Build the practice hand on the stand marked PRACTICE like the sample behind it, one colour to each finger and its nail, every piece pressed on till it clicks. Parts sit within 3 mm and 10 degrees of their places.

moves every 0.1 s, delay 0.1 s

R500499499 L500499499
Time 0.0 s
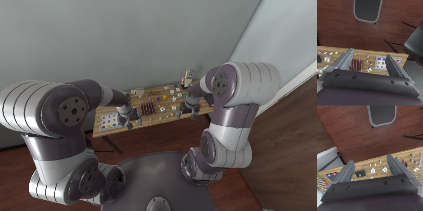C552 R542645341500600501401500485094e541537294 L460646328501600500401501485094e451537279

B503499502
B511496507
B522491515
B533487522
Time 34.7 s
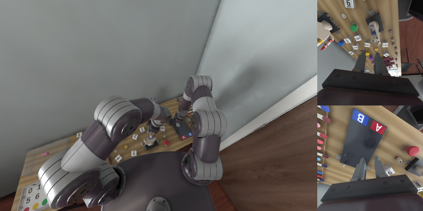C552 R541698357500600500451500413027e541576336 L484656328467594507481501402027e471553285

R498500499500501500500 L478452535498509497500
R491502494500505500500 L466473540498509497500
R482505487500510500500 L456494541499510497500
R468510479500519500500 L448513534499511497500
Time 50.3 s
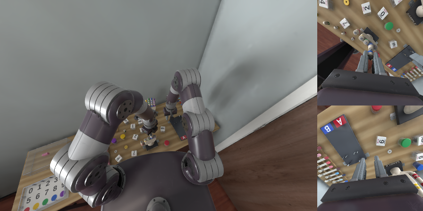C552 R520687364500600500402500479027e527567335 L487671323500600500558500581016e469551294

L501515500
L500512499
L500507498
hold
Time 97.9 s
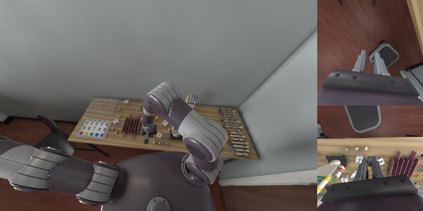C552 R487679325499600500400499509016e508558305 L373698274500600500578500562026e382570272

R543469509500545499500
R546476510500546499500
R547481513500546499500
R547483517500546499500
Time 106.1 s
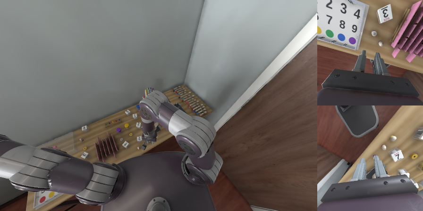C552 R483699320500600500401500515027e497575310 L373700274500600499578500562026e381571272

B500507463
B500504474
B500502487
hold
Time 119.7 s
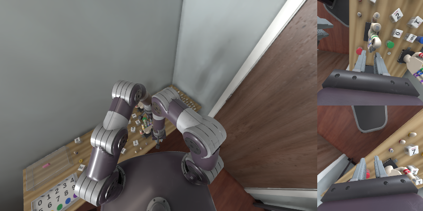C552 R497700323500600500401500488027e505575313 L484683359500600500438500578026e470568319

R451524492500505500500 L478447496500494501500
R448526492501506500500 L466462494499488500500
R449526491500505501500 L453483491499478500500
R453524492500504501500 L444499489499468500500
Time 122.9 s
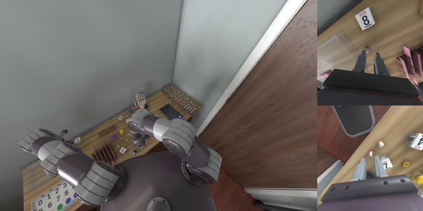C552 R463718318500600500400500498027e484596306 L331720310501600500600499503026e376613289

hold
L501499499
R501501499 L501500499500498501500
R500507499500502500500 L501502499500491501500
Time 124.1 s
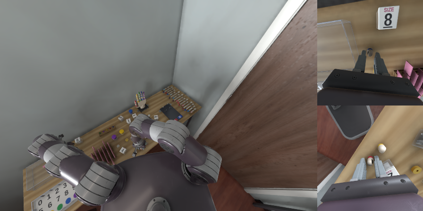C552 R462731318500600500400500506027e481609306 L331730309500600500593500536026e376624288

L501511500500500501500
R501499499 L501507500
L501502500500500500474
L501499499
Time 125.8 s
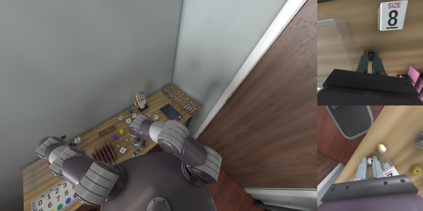C552 R462730317500600500400500506017e482607306 L331734309500600500593500536016e377628288

R501461500500496500500
R501450501499489500500
R500450502499474500500
R500457503500460499500
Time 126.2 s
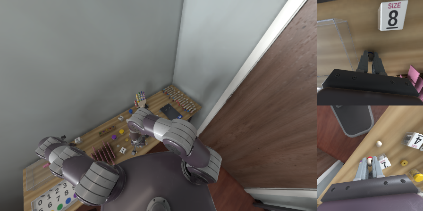C552 R462712318499600500401499488017e485590305 L331734309500600500593500536016e377628288

R500464505500453499500
R500467507500451500500 L501499499
R500470510499450500500
R500473513500450500500
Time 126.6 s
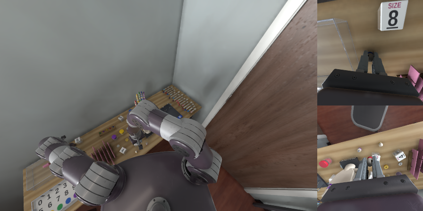C552 R461698321499600500431499428017e489579304 L331734309500600500593500536016e377628288

R500480518500450500500
R502488523500450500500
R503497527500450500500
R503500529501451500500
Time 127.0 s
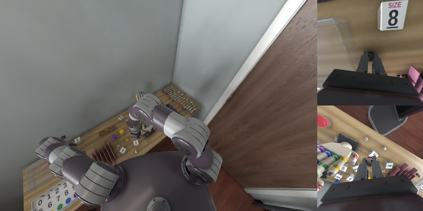C552 R461692330499600499496499400017e492577309 L331734309500600500593500536016e377628288

R502495527501453500500
R501486525501456500500
R500484519500465500500
R500487513500476500500
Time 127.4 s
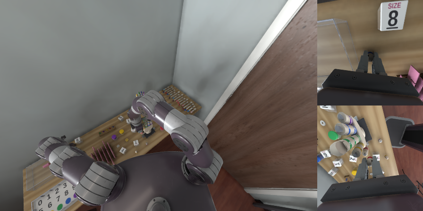C552 R462689340500600500550500413017e493577312 L331734309500600500593500536016e377628288

R500493506500488500500
hold
hold
hold
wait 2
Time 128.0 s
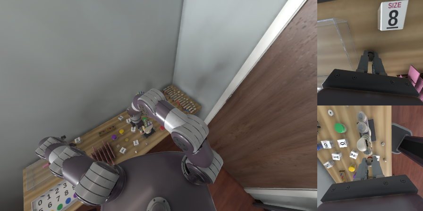C552 R462687343500600500562500422017e494576313 L331734309500600500593500536016e377628288

R502499499
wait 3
R503505500
R504511502
R504516502
R502516501
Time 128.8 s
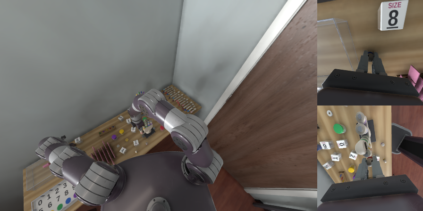C552 R462690343500600499562499422017e494579315 L331734309500600500593500536016e377628288

R501515499
R501512498
R501507499
hold
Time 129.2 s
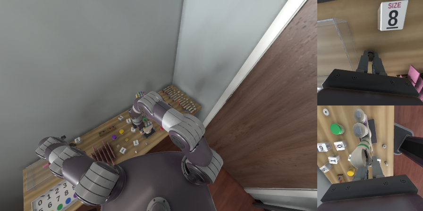C552 R462695344500600500562500422017e493583316 L331734309500600500593500536016e377628288

hold
R502503499500500500500
hold
R502504499
R502507499
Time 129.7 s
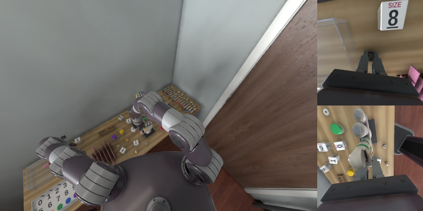C552 R462696344500600500562500422017e493583316 L331734309500600500593500536016e377628288

R502510499
R502510499
R502510499
hold
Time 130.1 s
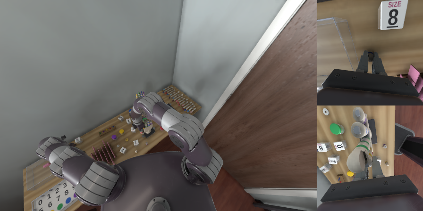C552 R462697345500600501562501422017e492584317 L330734309500600500593500536016e377628289

hold
R502506499
R502503499499500500510
hold
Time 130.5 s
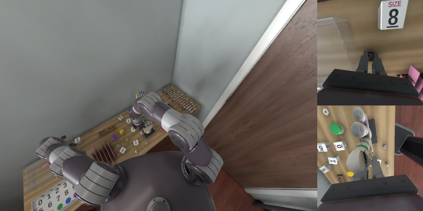C552 R462697344500600500563500422021e492583317 L331734309500600500593500536016e377628288

R502502499
hold
R501496498 L502497499
R501488498 L502488499
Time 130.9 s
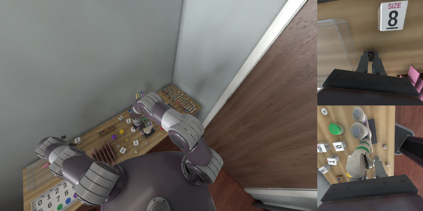C552 R463697343500600500562500422027e493584316 L331734309500600500593500536016e377628288

R501478499 L502475499
R502470499 L503458499
R503468496500503500500 L504444500500501500500
R510478483500511500500 L508435501500507500500
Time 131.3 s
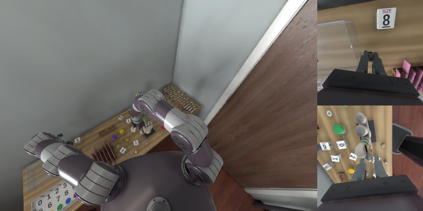C552 R463688343500600500562500422027e495578314 L331722309499600500593500536016e376616288

R518492470500521500500 L512432503499515499500
R530502461500531500500 L517434505499525499500
R538507461500539500500 L521438507499533499500
R546512470500543500500 L528443510499538499500
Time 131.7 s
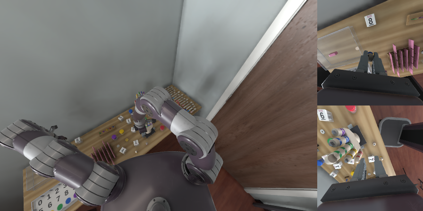C552 R474686329499600500524501403027e500568307 L337692311499600500600501504016e382584289

R551516481499543499500 L533447512499540499500
R553519491499542499500 L539453514499541499500
R551519497500538500500 L544459515500542498500
R541515496500529500500 L548464516500542498500
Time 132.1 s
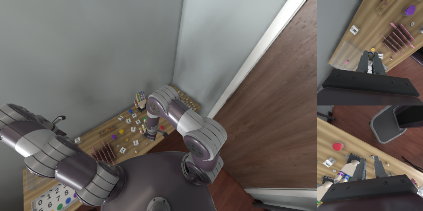C552 R494694324499600500465500406027e507570311 L351673317499600500586501448016e394565290

R528509494500518500500 L550468516499543499500
R515503495500509499500 L551473515499543499500
L553477515499544499500
R501500498 L554481516500544498500
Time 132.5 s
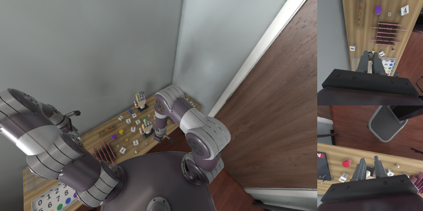C552 R501696323500600500449500414027e509571313 L369662323499600500547500412016e405555291

L554484516500544498500
L555486516500544499500
L556488515500545499500
L557490515499545499500
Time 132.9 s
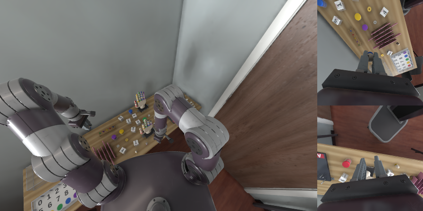C552 R501696323500600500450500414027e509571313 L394656330499600500478500402016e422546291

L557491515499545499500
L557493515500544499500
L557495515500544499500
L557497515500544499500
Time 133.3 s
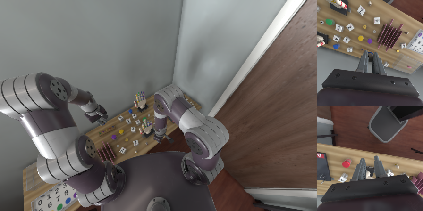C552 R501696323500600500450500414027e509571313 L416653336499600500425499434016e434543292

L558498515500544499500
L558500516500544499500
L559501516499543499500
L559504516499542499500
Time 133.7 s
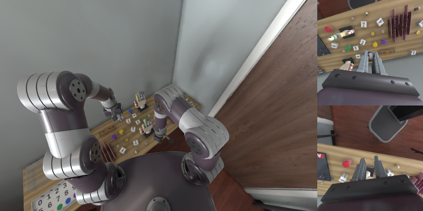C552 R501696323500600500450500414027e509571313 L437653342498600500402499483016e442543294

L560506516500542498500
L560510516500541498500
L559513516500540499500
L555520517500538499500
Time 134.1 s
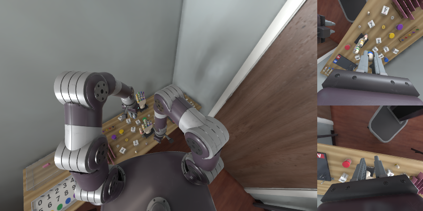C552 R501696323500600500450500414027e508571313 L464657349499600499411499546016e456548302

L549525516500534499500
L535526513500526499500
L520522508501518499500
L508513504501510499500
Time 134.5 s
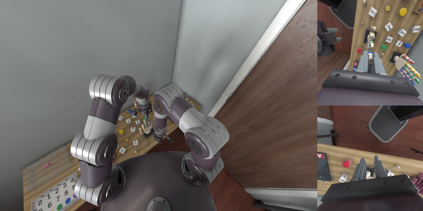C552 R501696323500600500450500414027e508571313 L478667354499600499435500576016e464557309

L502505500
hold
hold
hold
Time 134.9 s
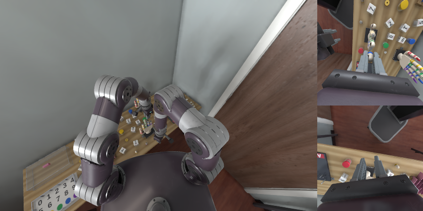C552 R501696323500600500450500414027e508571313 L479669355500600500438500578016e465558310

hold
R500500500 L499499500
hold
hold
L500500499
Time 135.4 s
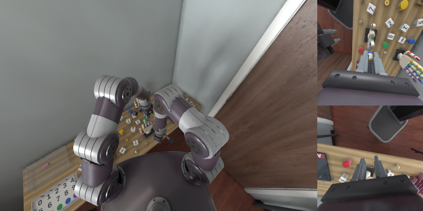C552 R501696323500600500450500414027e508571313 L479669355500600500438500578016e465558311

hold
hold
L500508500
L500518500
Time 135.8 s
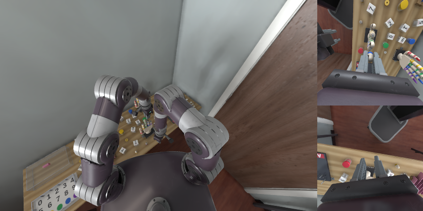C552 R501696323500600500450500414027e508571313 L479670355500600500438500578016e465559311

L500524500
L500524500
L500520499
R499499499 L500514499
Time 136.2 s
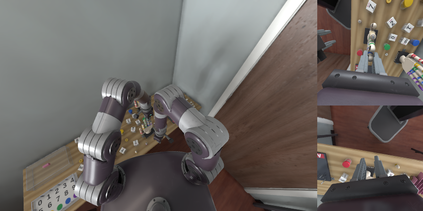C552 R501696323500600500450500414027e508571313 L479679355499600500438500578016e466564315

hold
L501506499
L501505499
hold
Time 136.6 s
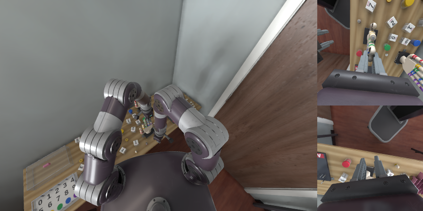C552 R501696323500600500450500414027e508571314 L479681356499600500438499578016e467566317

L501505499
L501508499
L501511499
L501511499500500499500
L501511499
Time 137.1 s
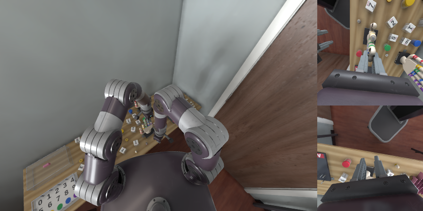C552 R501696323500600500450500414027e508571314 L479681356499600500438499579016e467566317

hold
R501500501
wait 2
L501507499
L501503499499500500510
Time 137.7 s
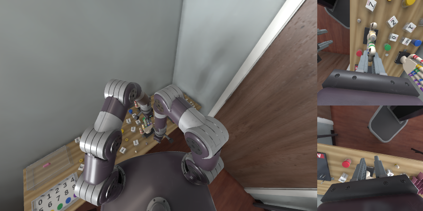C552 R501696324500600500450500414027e508571314 L479682356500600501438500578016e467566318

L501502499
hold
hold
L500496497
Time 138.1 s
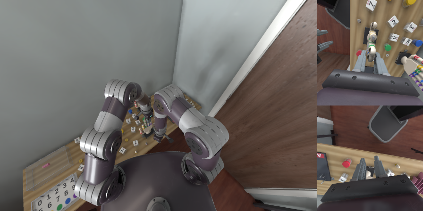C552 R501696323500600500450500414027e508571313 L479682355500600500438500578026e467566316

L499488498
L499477499
L498461499
L496448499
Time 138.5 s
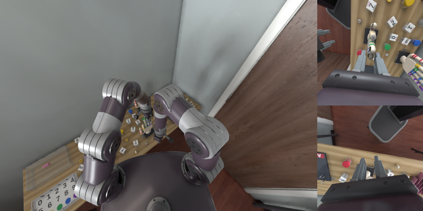C552 R501696323500600500450500414027e508571313 L479676355500600500438500579026e465560313

L488446498500500501500
L478454498500500501488
L466476499
L456499500
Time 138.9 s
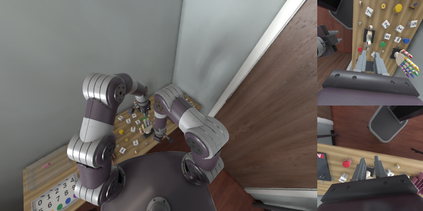C552 R501696323500600500450500414027e508571313 L472656355500600501438499579014e459550305

L450520501
L448534501
L449542501
L451546501500501500500
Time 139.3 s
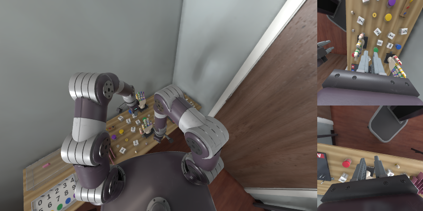C552 R501696323500600500450500414027e508571313 L452665356500600500438500579014e449556311

L453548502500502500500
L453549503501503501500
L453549503501503501500
L453548504501503501500
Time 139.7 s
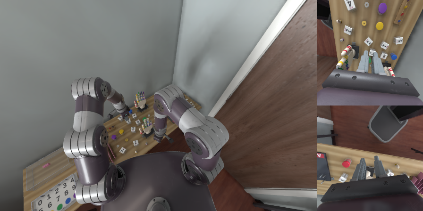C552 R501696323500600500450500414027e509571313 L432685357501600500441501580014e436570321

L453548504501503501500
L453547504501503501500
L451546505501503501500
L449543505
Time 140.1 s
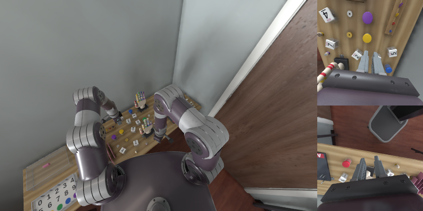C552 R501696323500600500450500414027e509571313 L413705359501600499444501583014e422589326

Re500501500 L447537505501502501500e466545502
L447530505501502501500e468541498
L457518503
L470507501500501502500
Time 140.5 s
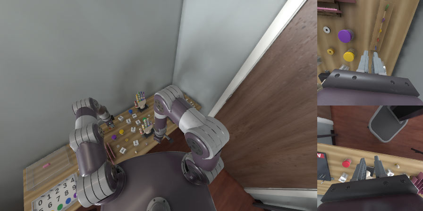C552 R501697323500600500450500414027e509571312 L392720361501600500446501584014e410606325

L484499501
hold
hold
hold
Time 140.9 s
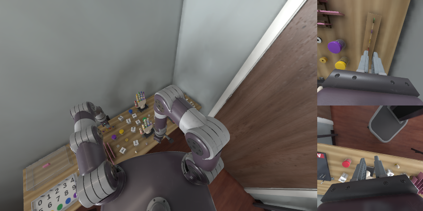C552 R501696323500600500450500414027e509571313 L386721362500600499447500585014e408608324

R492506501500506500500 L502502498
R482514504500513500500 L504505497
R471524506500525500500 L505508497500501500500
R461532508501534500500e471535504 L505509498e501505502
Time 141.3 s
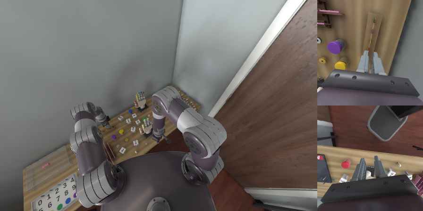C552 R496700324500600499439500421027e503577314 L387722361500600500447500585014e408609325

R455536507501540500500 L503509498
R456534506501539501500 L502509498
R464527504501531501500 L501507499501500500500
R475519502501520501500 L501506499
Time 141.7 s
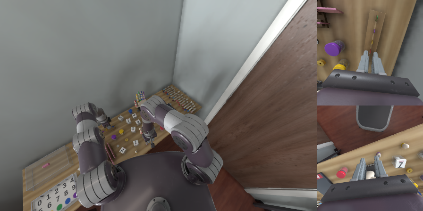C552 R478714327501600500407501463027e492592314 L388726361500600500448500585014e409611325

R487509500500510501500
L501500499500500500486
hold
hold
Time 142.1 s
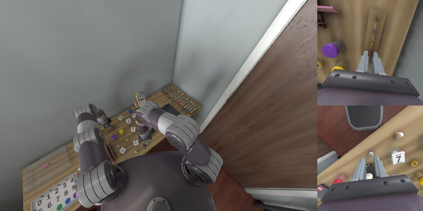C552 R473718328500600500403500475027e490595314 L388727361500600500448500585001e408612325

hold
hold
hold
hold
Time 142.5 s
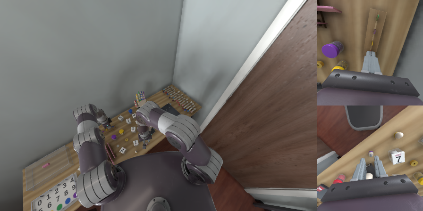C552 R473718328500600500403500475027e490595314 L388727361500600500448500585001e408612325

hold
L502499499
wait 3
R501507500
R500515500
